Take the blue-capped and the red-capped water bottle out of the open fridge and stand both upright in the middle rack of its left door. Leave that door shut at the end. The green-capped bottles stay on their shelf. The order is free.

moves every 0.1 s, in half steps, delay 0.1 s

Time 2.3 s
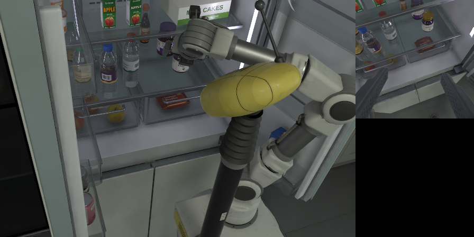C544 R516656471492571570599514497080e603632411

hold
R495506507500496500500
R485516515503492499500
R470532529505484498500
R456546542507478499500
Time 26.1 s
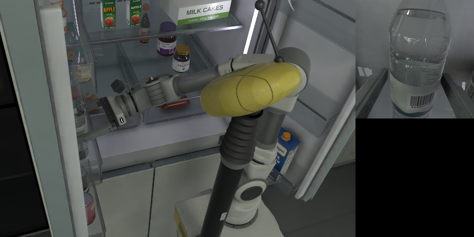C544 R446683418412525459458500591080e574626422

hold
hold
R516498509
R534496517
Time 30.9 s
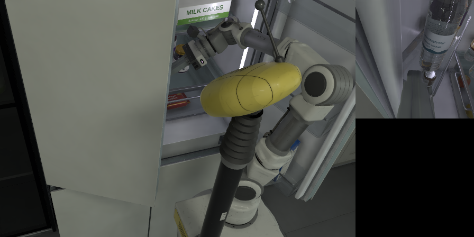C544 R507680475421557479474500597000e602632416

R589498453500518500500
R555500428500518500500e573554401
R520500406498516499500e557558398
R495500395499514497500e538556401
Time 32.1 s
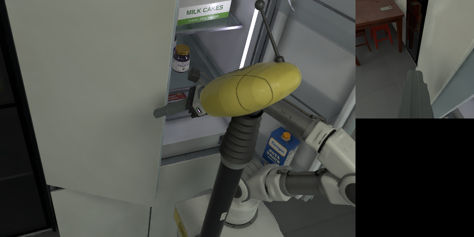C544 R498681440421558518521499598000e609651368

R483498545499510502500
R504498552499506502500
R508500553499504502500
R510500563500506500500
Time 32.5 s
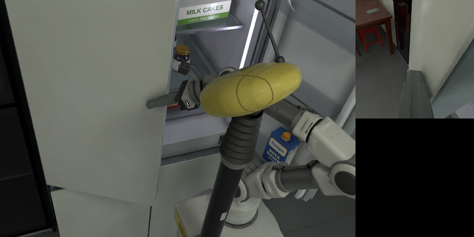C544 R497681450421557522527500596000e605645373

R512498568500508500500
R511498572500510500500
R509500571500510500500
R506500572500510500500
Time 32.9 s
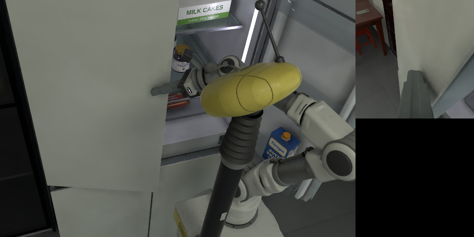C544 R499681464423558527533500594000e600639379

R504500567500510500500e482478538
R502500562502510501500e482480536
R500500556502508501500
R498500551500508500500
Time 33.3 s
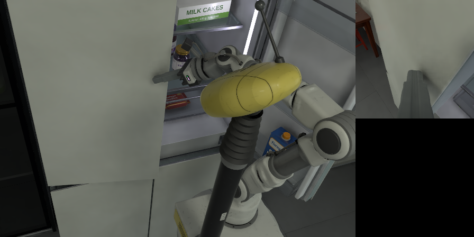C544 R499681478425557532539500592000e595634387

R496500544500506500500
R498500536500506500500
R497500532500506500500
R497500527
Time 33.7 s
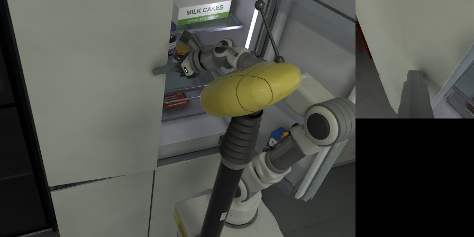C544 R499681486426558535543500590000e591631392

R496500524500504500500
R498500521
R497500518502502501500
R497500512
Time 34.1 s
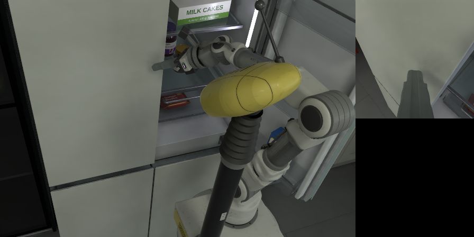C544 R498681491427557536545500589000e589630395

hold
hold
hold
hold
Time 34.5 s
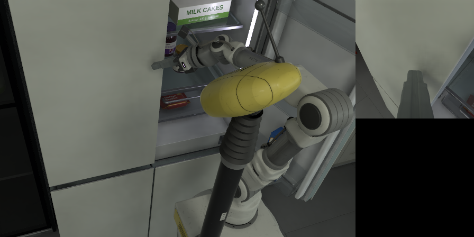C544 R498681491427557537545500589000e588630396

hold
R501500498500500500513
R510500491
R521500481500500500540
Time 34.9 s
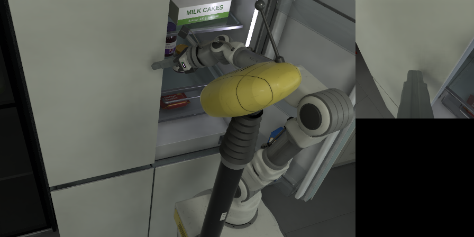C544 R499681491427557537545500589000e589630395

R536500466500500500540
R546500454498500499540
R549500451498500499540
R547500455500500500540
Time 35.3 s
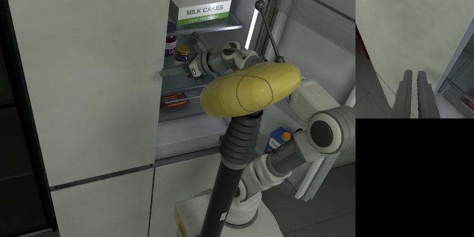C544 R508681482427557537545500589022e595635384

R537502464500500500540
R524500475501500498540e516520472
R511500489499500497529
hold
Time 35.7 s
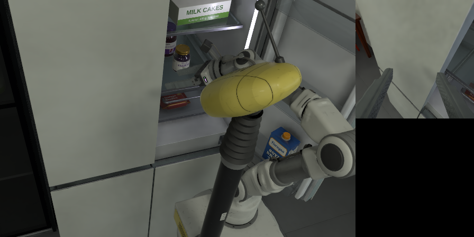C544 R513681476427557537545500589079e599640377

hold
hold
hold
hold
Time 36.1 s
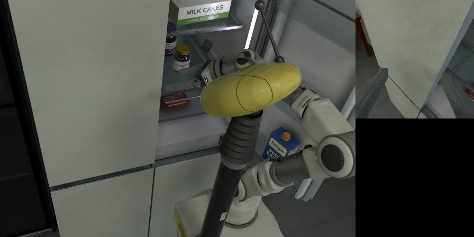C544 R514681476427558537545500589080e599640377

hold
hold
hold
hold
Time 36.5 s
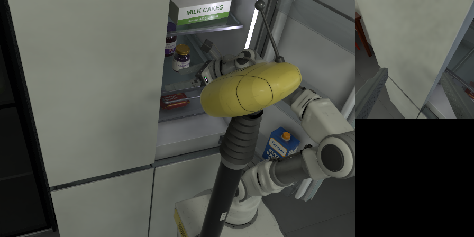C544 R513681477427558537545500589080e599640377

hold
hold
hold
hold
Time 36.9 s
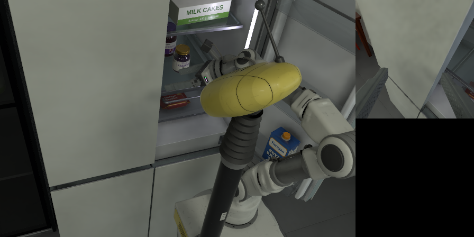C544 R513681477427558537545500589080e599640377

done
